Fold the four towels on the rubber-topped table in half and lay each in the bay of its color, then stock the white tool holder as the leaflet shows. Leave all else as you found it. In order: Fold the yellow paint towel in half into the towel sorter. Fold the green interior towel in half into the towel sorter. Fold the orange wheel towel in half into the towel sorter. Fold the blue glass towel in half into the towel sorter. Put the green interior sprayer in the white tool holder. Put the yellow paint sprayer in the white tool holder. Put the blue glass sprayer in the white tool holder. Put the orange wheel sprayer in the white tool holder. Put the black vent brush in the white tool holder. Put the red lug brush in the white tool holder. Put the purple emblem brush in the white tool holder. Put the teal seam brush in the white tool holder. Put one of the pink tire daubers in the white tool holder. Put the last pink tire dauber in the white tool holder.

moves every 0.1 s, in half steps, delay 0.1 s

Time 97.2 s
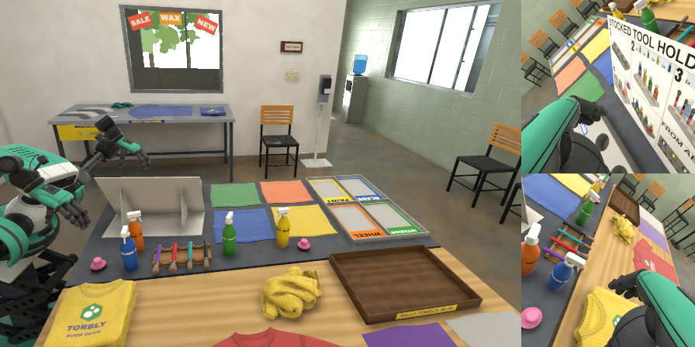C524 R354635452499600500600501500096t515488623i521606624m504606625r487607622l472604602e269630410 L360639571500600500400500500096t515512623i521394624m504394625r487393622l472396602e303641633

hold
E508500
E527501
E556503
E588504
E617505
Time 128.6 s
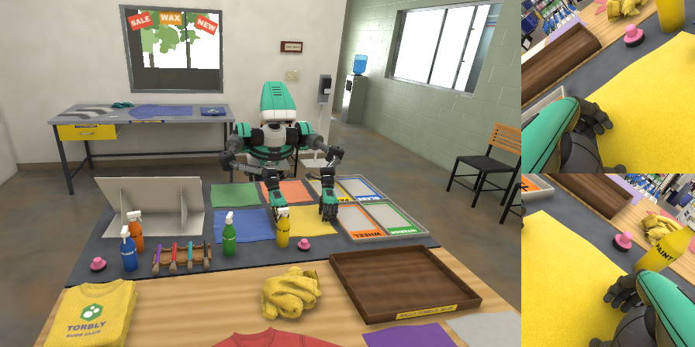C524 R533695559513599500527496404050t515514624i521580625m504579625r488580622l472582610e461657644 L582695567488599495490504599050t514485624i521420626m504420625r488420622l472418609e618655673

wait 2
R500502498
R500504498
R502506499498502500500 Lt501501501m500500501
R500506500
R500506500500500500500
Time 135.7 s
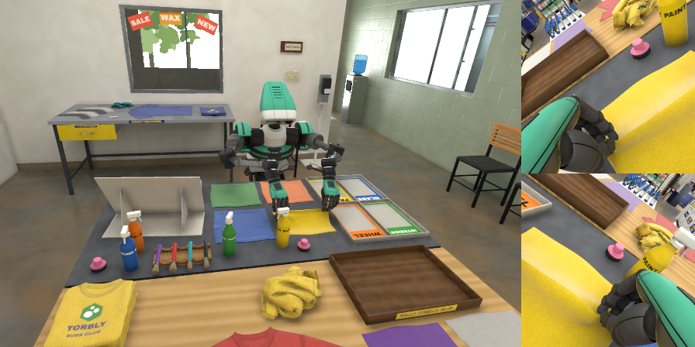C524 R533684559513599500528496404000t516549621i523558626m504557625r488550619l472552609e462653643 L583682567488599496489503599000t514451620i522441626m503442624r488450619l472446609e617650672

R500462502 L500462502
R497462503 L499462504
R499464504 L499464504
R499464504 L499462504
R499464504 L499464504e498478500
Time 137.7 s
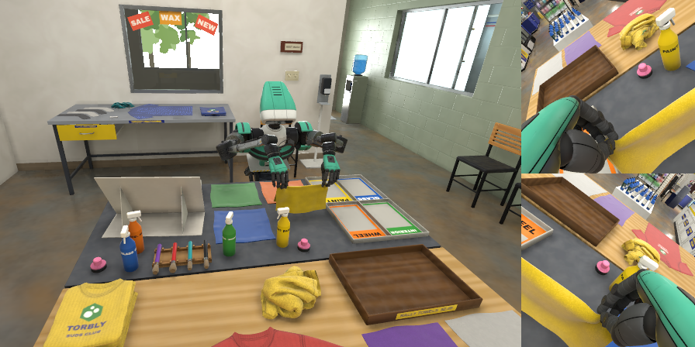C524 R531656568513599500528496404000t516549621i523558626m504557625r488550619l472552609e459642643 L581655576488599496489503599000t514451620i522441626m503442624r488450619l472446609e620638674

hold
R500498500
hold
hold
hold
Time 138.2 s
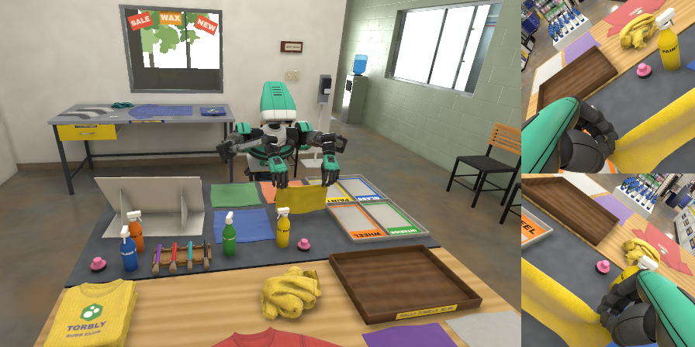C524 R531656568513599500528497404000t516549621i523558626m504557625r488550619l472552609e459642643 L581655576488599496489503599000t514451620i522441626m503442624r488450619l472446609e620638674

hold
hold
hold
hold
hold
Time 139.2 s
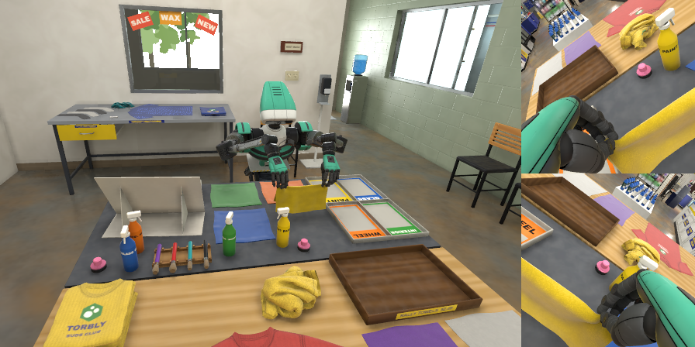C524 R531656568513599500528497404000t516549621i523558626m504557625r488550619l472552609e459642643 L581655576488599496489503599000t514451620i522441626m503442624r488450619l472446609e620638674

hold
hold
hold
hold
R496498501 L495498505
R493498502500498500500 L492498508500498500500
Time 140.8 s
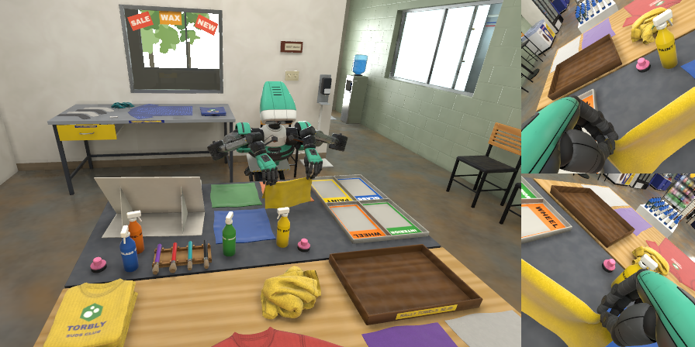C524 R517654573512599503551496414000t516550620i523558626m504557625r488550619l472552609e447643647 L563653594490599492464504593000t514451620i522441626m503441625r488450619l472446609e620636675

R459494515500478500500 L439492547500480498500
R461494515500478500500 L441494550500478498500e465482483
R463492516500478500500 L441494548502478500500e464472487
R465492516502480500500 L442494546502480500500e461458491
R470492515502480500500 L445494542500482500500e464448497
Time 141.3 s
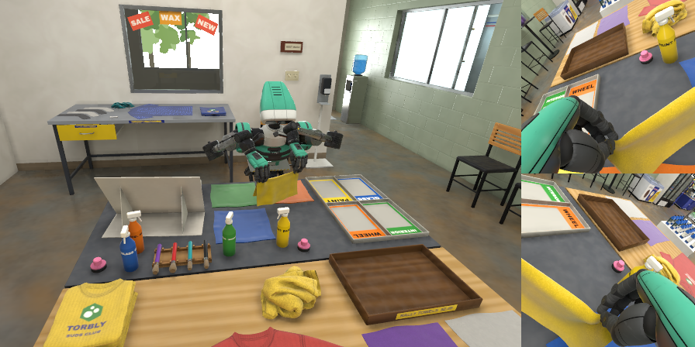C524 R507652577511599505567496426000t516550620i523558626m504557625r488550619l472552609e440645650 L547652607491599490446504584000t514451620i521441626m503441625r488450619l472446609e612631671

R470496513500482500500 L449494539500482500500e461450499
R474494512500484500500e491500504 L455492534502484500500e458450502
R476496513500484500500e488498505 L458496531502486500500m502512495e461454501
R481496512500488500500 L463496526500488500500e466464504
R484496508500490500500 L470496522500490500500e468464507
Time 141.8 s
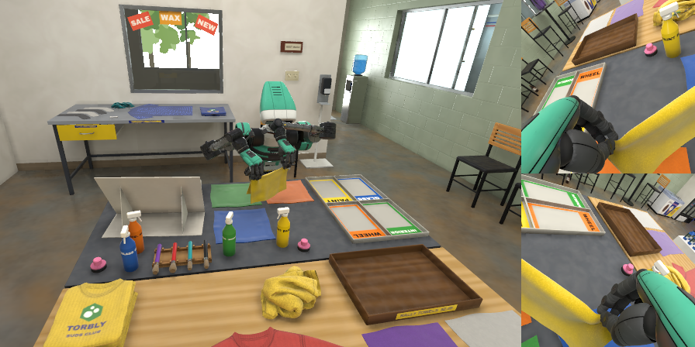C524 R500651581510599507578496438000t516550620i523558626m504557625r488550619l472552609e436645652 L535651617493599489434504575000t514451621i521442626m503441625r488450619l472446609e602618672

R490496506502492500500 L480496516500492500500l500501500e478472507
R493498504 L487498509e485482505
R498498501500498500500 L495498505502498500500
hold
hold
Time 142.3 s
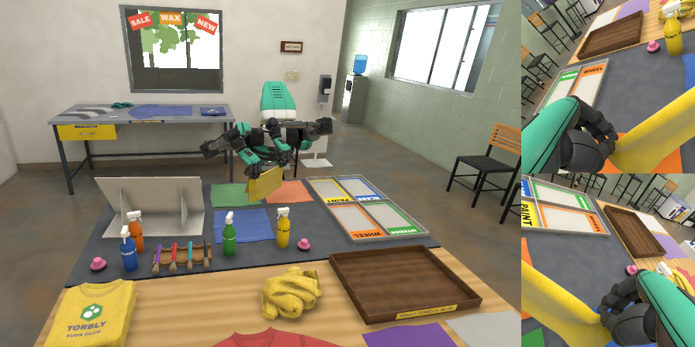C524 R498651582510599508581497442000t516550620i523558626m504557625r488550619l472552609e435645653 L531650621494599489430503571000t514451621i522442626m504441625r488450619l472447609e596612673

hold
hold
R500498502
hold
R500498502
hold
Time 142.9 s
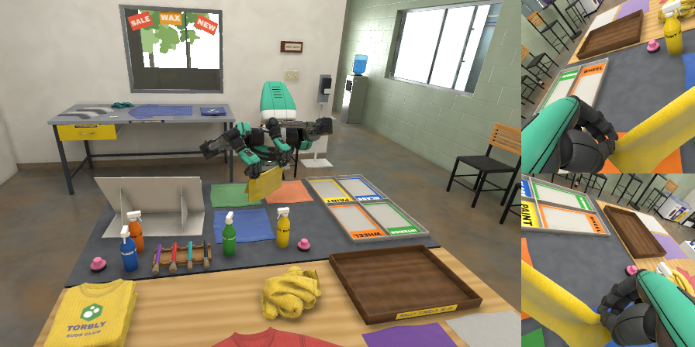C524 R498651582510599508581497442000t516550620i523558626m504557625r488550619l472552609e435645653 L531650620494599489430503572000t514451621i522442626m504441625r488450619l472447609e596612673

R500498500
hold
hold
hold
B500499501
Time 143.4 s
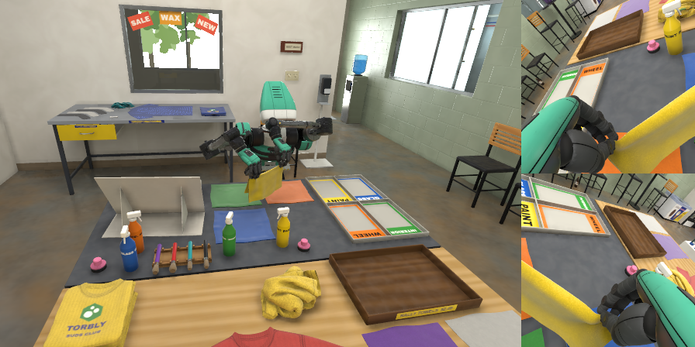C524 R498651582510599508581497442000t516550620i523558626m504557625r488550619l472552609e435645653 L531650620494599489430503572000t514451621i522442626m504441625r488450619l472447609e596612673

B499497508
B498494518
B496490527
B495487537
B494484547
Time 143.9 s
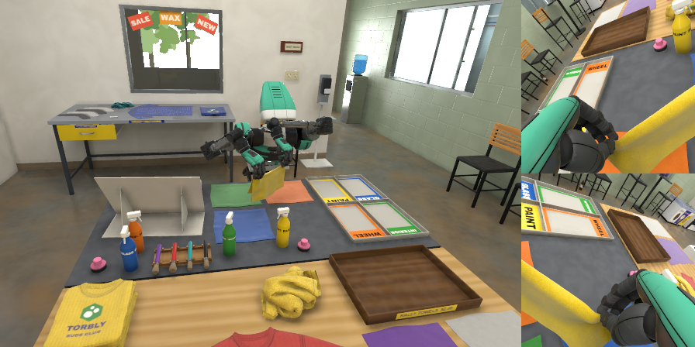C524 R504651582509599509584497446000t516550620i523558626m504557625r488550619l472552609e437645649 L534650621494599489427503568000t514451621i522442626m504441625r488450619l472447609e597612677

B493480555
B493477562
Rt505529481 B492476569
B491474574
B491472577
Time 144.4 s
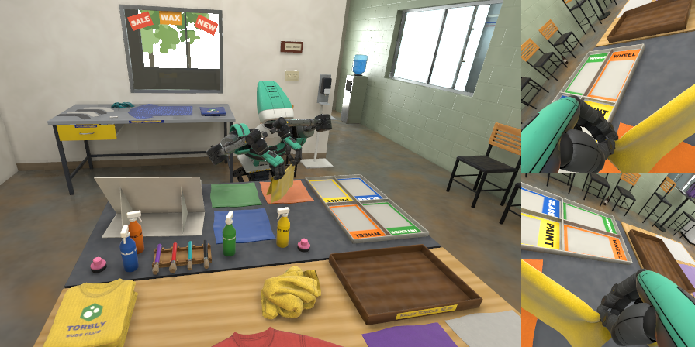C524 R528651582508599510594497465000t516550620i523558626m504557625r488550619l472552609e449645634 L549650627497599488414503551000t514451621i521442626m504441625r488450619l472447609e599612696

B491471579
B491471580
B491471580
B491472578
B491474574
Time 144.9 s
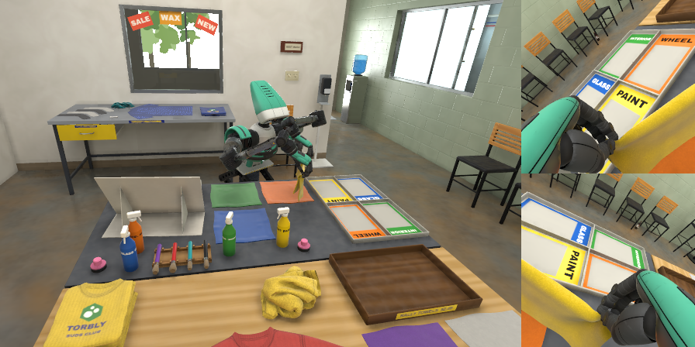C524 R560651591504599512600497494000t516551620i523558626m504557625r488550619l472552609e470645617 L567650641500599487403503523000t514451621i521442626m504441625r488450619l472447609e595612720

B492475569
B493477564
B493480557
Ri496475488 B494483548
B495486539
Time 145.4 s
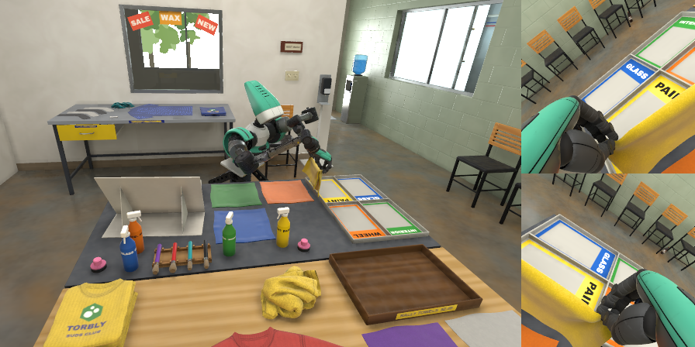C524 R585651606501599513598497519000t516552620i523558626m504557625r488550619l472552609e490645609 L579650656503599488400503498000t514451621i521442626m504441625r488450619l472447609e586612740

B496490530
B497493520
hold
hold
hold
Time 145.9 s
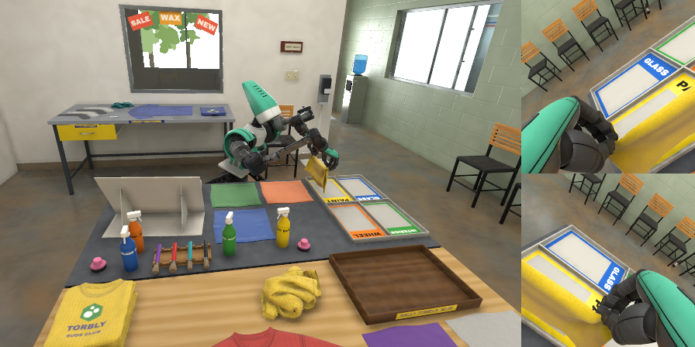C524 R593651614500599513596497528000t516552620i523558626m504557625r488550619l472552609e499645607 L582650663505599488401503489000t514451621i521442626m504441625r488450619l472447609e581612747

hold
hold
hold
hold
hold
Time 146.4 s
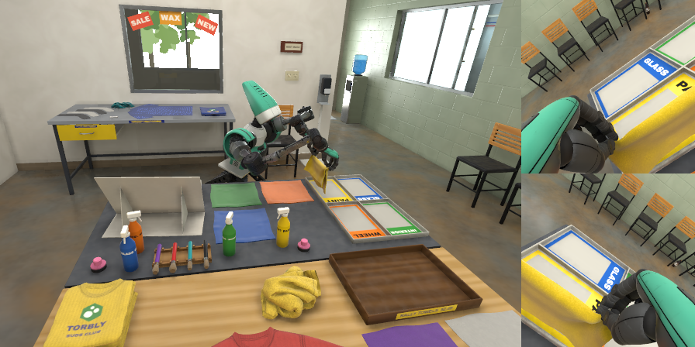C524 R593651614500599513596497528000t516552620i523558626m504557625r488550619l472552609e499645607 L582650663505599488401503489000t514451621i521442626m504441625r488450619l472447609e581612747

hold
hold
hold
hold
hold
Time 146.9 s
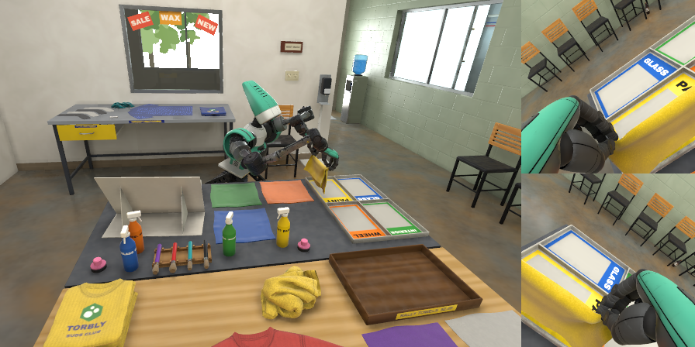C524 R593651614500599513596497528000t516552620i523558626m504557625r488550619l472552609e499645607 L582650663505599488401503489000t514451621i521442626m504441625r488450619l472447609e581612747

hold
hold
hold
hold
hold
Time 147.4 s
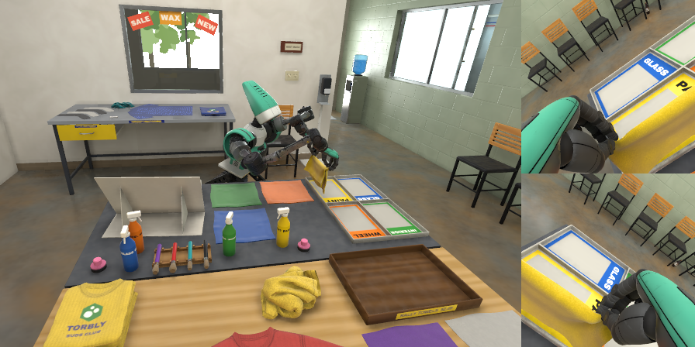C524 R593651614500599513596497528000t516552620i523558626m504557625r488550619l472552609e499645607 L582650663505599488401503489000t514451621i521442626m504441625r488450619l472447609e581612747

hold
hold
hold
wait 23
R500502500 L500502500
R500506500 L500506500e496492500
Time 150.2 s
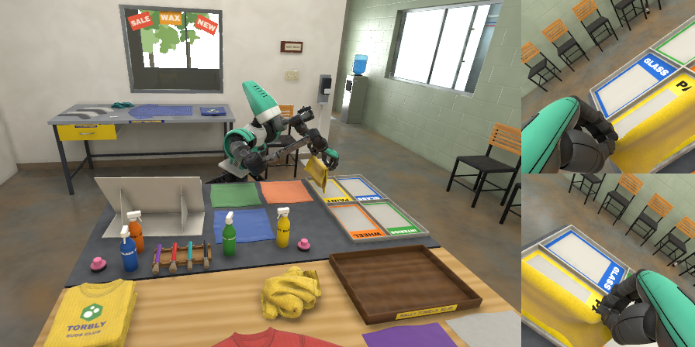C524 R593651614500599513596497528000t516552620i523558626m504557625r488550619l472552609e499645607 L582650663505599488401503489000t514451621i521442626m504441625r488450619l472447609e581612747

R502510499 L502510499e494486505
R504512498 L504512500e497492503
R504516498500502500500 L506516499e502500504
R504520498 L506520499500502500500e503504503
R504524498 L506522499
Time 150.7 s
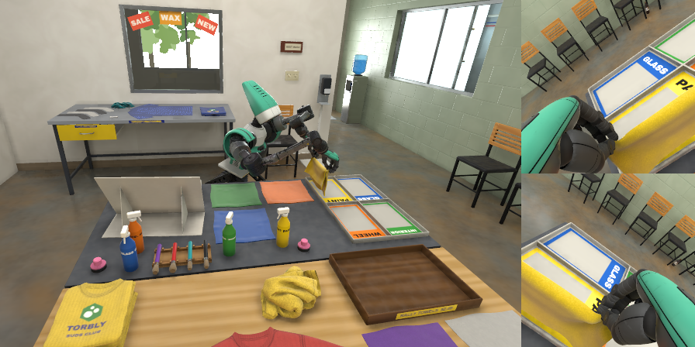C524 R594654613500599513596497527000t516552620i523558626m504557625r488550619l472552609e498646607 L584654662505599488401503489000t514451621i521442626m504441625r488450619l472447609e580611747

R505524498 L506522499
R506522499 L507522501
R507520501 L505522502
R508520503 L508520503
R510520502 L511518504
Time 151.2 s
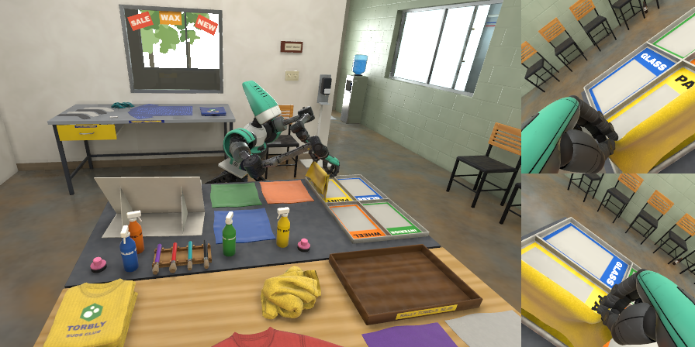C524 R595661613500599513596497527000t516552620i523558626m504557625r488550619l472552609e498649607 L585660662504599488401503490000t514451621i521442626m504441625r488450619l472447609e582613748

R512520503 L512518503
R512518503 L512518503
R512516503 L513516505
R512512503 L513514505
R515510504 L512512503
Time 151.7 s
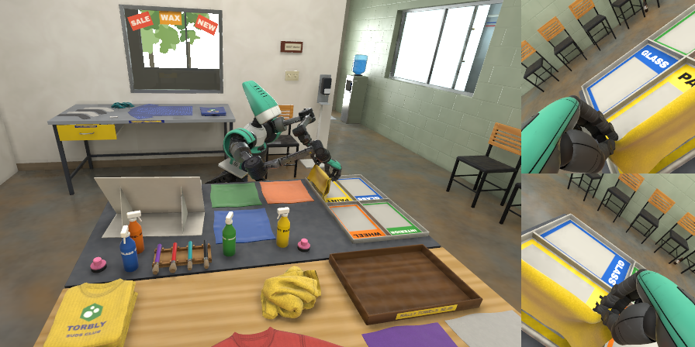C524 R599666614500599513596497527000t516552620i523558626m504557625r488550619l472552609e500651607 L589665663504599488401503490000t514451621i521442626m504441625r488450619l472447609e584616749

R515512504 L512510503
R512512503 L513510505
R512512503 L513512505
R515514504 L515516504
R517518503 L516518506
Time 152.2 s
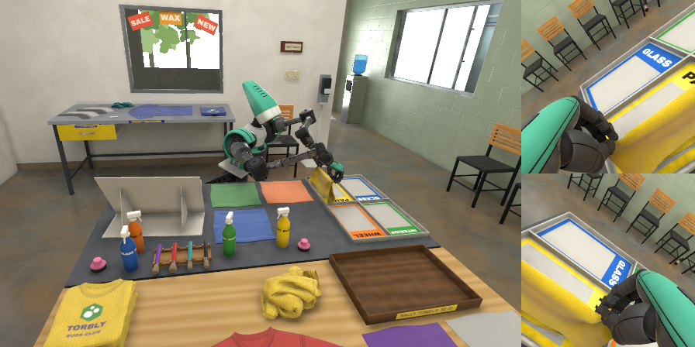C524 R602669614500599513596497527000t516552620i523558626m504557625r488550619l472552609e503652609 L593668664504599488401503490000t514451621i521442626m504441625r488450619l472447609e585618750

R517520503 L518518505
R516518506 L515518504e502502505
R512514503 L512516503
R510510502 L508510503
L503504503
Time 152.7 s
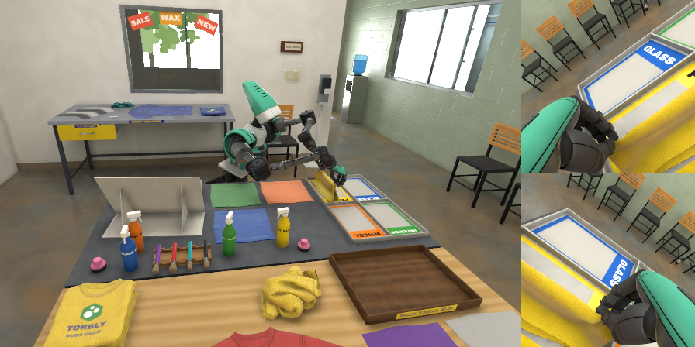C524 R607674615500599513596497527000t516552620i523558626m504557625r488550619l472552609e506654610 L597673664504599488401503490000t514451621i521442626m504441625r488450619l472447609e586619751

L501500502
hold
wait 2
R503502501 L503502501
R507506501 L507506501
R512510503 L512510503
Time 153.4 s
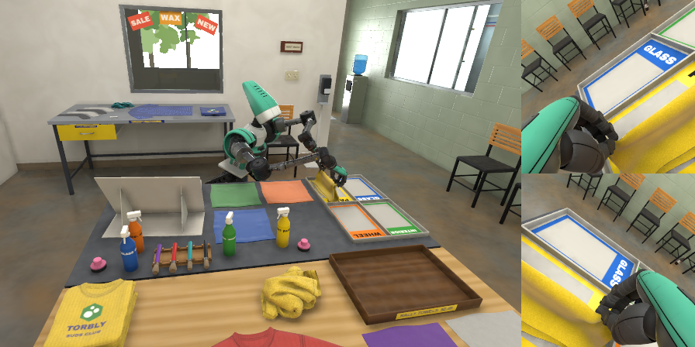C524 R607675615500599513596497527000t516552620i523558626m504557625r488550619l472552609e506654611 L598674664505599488401503490000t514451621i521442626m504441625r488450619l472447609e587620752

R517514503 L516514506
R520516506 L520516506
R520518506 L520518506
R520518506 L520518506
R520516504 L520516506
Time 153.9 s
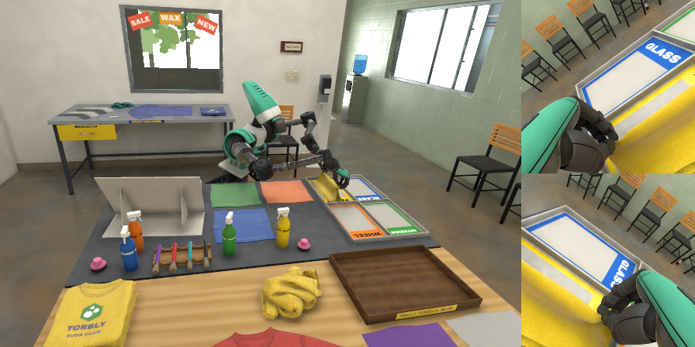C524 R612679616500599513596497527000t516552620i523558626m504557625r488550619l472552609e510655613 L602678665504599488401503490000t514451621i521442626m504441625r488450619l472447609e588622753

R517514503 L518514505
R515514504 L515514504
R513514505499498498500 L513516505
R515516504 L513516505
R514514502 L512514503
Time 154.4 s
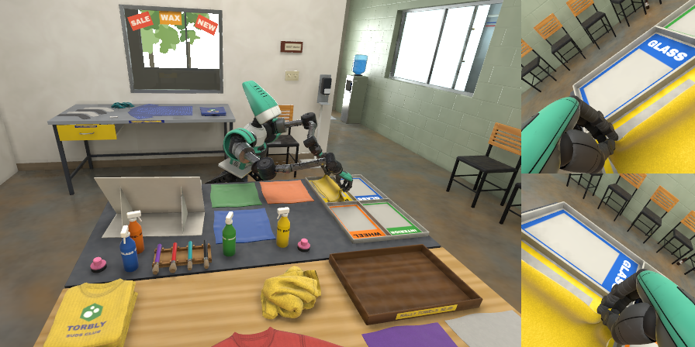C524 R617683617500599513596497528000t516552620i523558626m504557625r488550619l472552609e514656616 L607682666505599488401503490000t514451621i521442626m504441625r488450619l472447609e589625754

R512514503 L512514503
R511514504 L512514503
R510514502 L511512504
R510512502 L508512503e500500500
R510510502 L508512503
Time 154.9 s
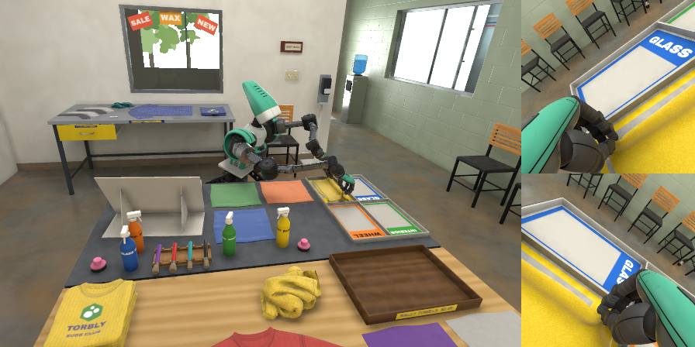C524 R620688618500599513596496528000t516552620i523558626m504557625r488550619l472552609e517657618 L611686667505599488401503490000t514451621i521442626m504441625r488450619l472447609e590627755

R508512503 L508512503
R508512503 L508512503
R507512501 L508512503
R507508501 L507510501
R504506500 L505506502
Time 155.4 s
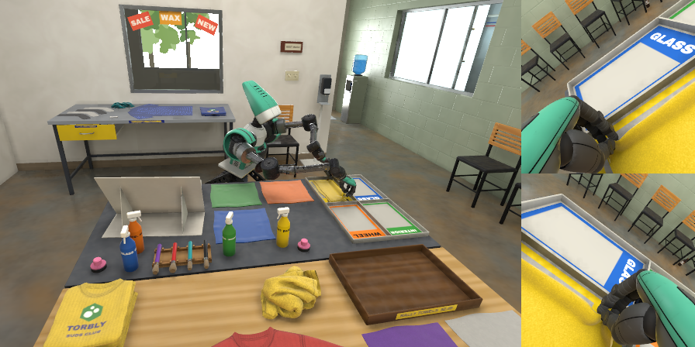C524 R623691618500599513596496528000t516552620i523558626m504557625r488550619l472552609e520657620 L613690667504599488401503490000t514451621i521442626m504441625r488450619l472447609e591628755

R503504501 L501504502
hold
L500502500
hold
hold
R497500499 L496502502
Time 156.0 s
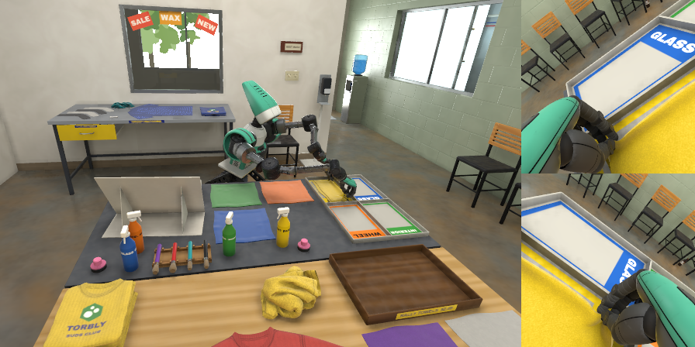C524 R623692618500599512596496528000t516552620i523558626m504557625r488550619l472552609e520658621 L614691667505599488401503490000t514451621i521442626m504441625r488450619l472447609e591629755

R496500500 L494502501
R493502499 L491504500
R490502498 L490504498
R490502498 L493502499502498499500
R493502499 L494502501
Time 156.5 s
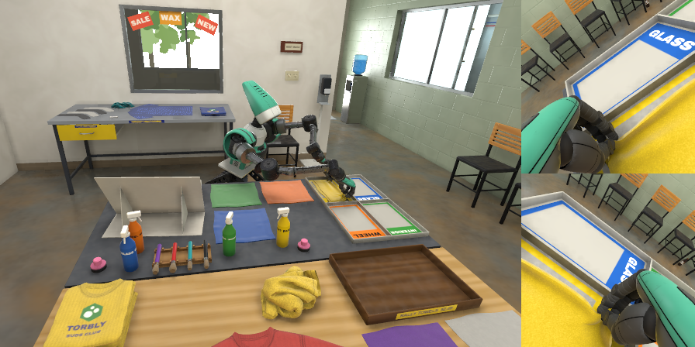C524 R622692618500599512596496528000t516552620i523558626m504557625r488550619l472552609e519658620 L612692667505599488401504490000t514451621i521442626m504441625r488450619l472447609e591629755

Re496494495
hold
L500500500
L500500500
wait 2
R500500500501500502500t504524485i496476489m501488494 Lt506473483i498525489m501511495l500499500
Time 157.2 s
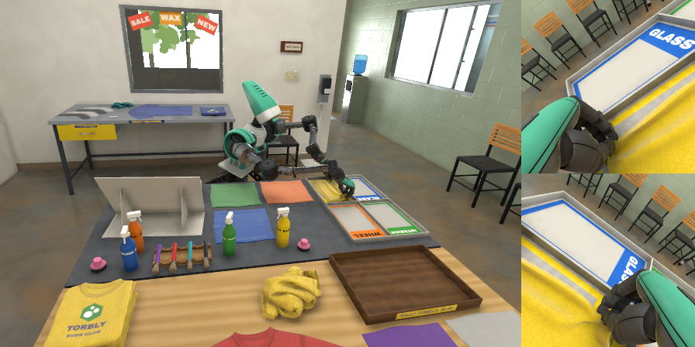C524 R621693618500599513596496528000t516552620i523558626m504557625r488550619l472552609e518658619 L612692667505599489401504489000t514451621i521442626m504441625r488450619l472447609e590629754

Rt502509495i497485494m501492497r500503501l500503500 Lt503487494i499516494m501508497r500497501l500497500
R502498499t500489503i497497498m500500499r499508502l501507500 L503500501t501507502i499503498m500501499r499491502l499493500
R504498500t499482505i497501499m500502500r499509502l500507500 Lt501514504i499499499m500499500r499490502l500493500
R505498502t499479505i498501499m501504500r500507501l500507500 L505500502t501517504i498498499m500497500r499492501l501493500
R505500502t498479504i499502499m501505500r500505501l500506500 L507498501t501516502i499496499m500496500r500495501l501495500
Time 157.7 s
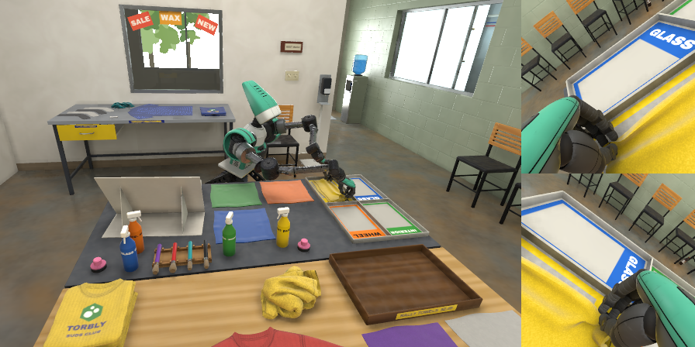C524 R622693618499599513596497528003t516541623i521559626m504559626r487559621l472559609e519657620 L612692667505599489401504489005t515461624i521441625m504441625r487441621l472440609e591629754

R505500502t499485502i500504500r500504500l500505500 L507498501t500508500i500496500r500496500l500495500
R505498502t500488500i500505500m500504500r500505500l500505500 L504498500498502501500t500504500i500496500m500497500r500496500l500496500
R504498500t500491500i500504501m500504500r500504500l500504500 L503498501t500502500i500496500m500496500r500496500l500495500
R503500501t500493499i500504500m500504500r500504500l500504500 L503498501t500502500i500496500m500496500r500496500l500496500
R503498501 L503498501
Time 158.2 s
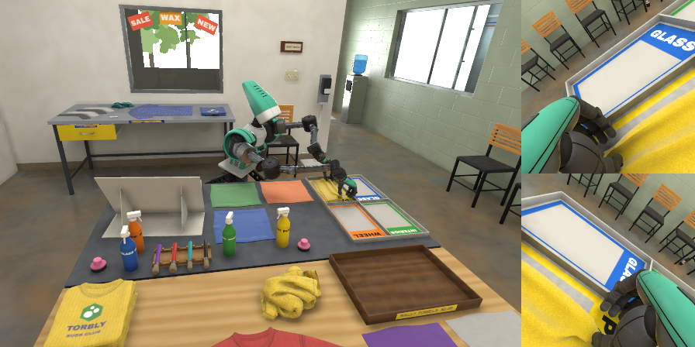C524 R623692618499599513596497528029t515521625i521565626m504565626r487566622l472567609e520657621 L614692668504599488401503490022t515472625i521435625m504435625r487434622l472432609e591630755

R503498501500502500500t500498500 L504496500
R503496501t500501500r500501500 L503494501
R503494501t500503500 L501494502
R501490502i500502500m500502500r500502500l500502500 L500490500t500502500i500498500m500498500r500498500l500498500
R498486501t500503500 L500486500
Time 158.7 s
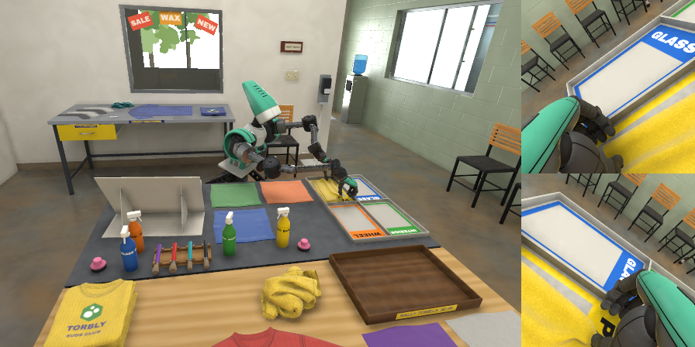C524 R624692619499599513596497527031t515521624i521567625m504567626r487568621l472569609e521656622 L615691668505599488401503490026t515473624i521433625m504433625r487432621l472430609e591629756

R497482499t500501500i500503500m500503500r500503500l500504500 L497482499t500504500i500497500m500497500r500497500l500497500
R497476499t500501500 L497476499e496482500
R497470499t500499500i500503500m500503500r500503500l500503500 L496470500t500504500i500497500m500497500r500497500l500497500
R496468500 L496466500
R496466500t500497500i500503500m500503500r500503500l500503500 L496466500t500503500i500497500m500496500r500497500l500496500
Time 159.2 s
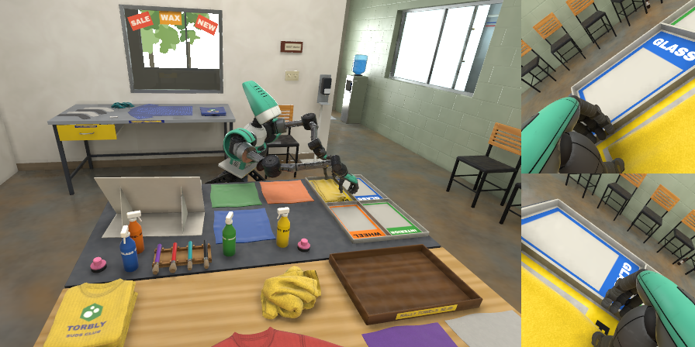C524 R624686618500599513596497527034t515522624i521571625m504572626r487572621l472574609e521654621 L614685668505599488401503490035t515478624i521428625m504429625r487428621l472426609e590626756

R495466498 L496466500
R493466499t500497500i500503500m500503500r500503500l500503500 L493468499t500503500i500498500r500497500l500497500
R490466498 L490466498t500502500m500499500
R486462498t500498500i500502500m500502500r500502500l500502500 L488462497t500502500i500498500m500498500r500498500l500498500
R481460497 L483458497
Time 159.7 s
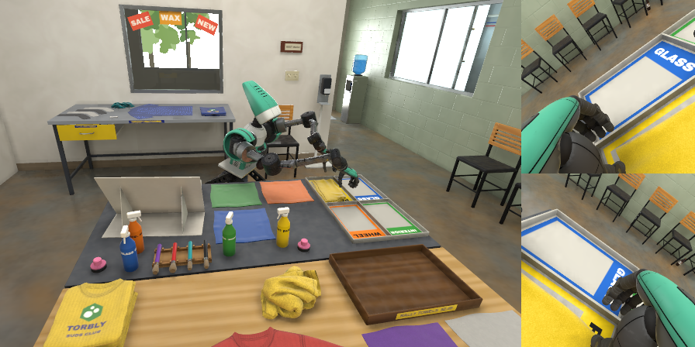C524 R622677618500599513596497527042t515519624i521575625m504575626r487576622l472578609e521651620 L612676667505599488401503490041t515482624i521425625m504425625r487424622l472422609e589623756

R480458494t500498500i500502500m500502500r500502500l500502500 L479458496t500502500i500498500m500498500r500498500
R478458495 L478458495e490478498
R478460495t500498500i500502500m500502500r500502500l501502500 L478460495t500502500i500498500m500498500r500498500l501498500e489476494
R480464496 L480464496
R486474498t500498500i500502500m500502500r500502500l500502500 L486474498500500500500t500502500i500498500m500498500r500498500l500498500
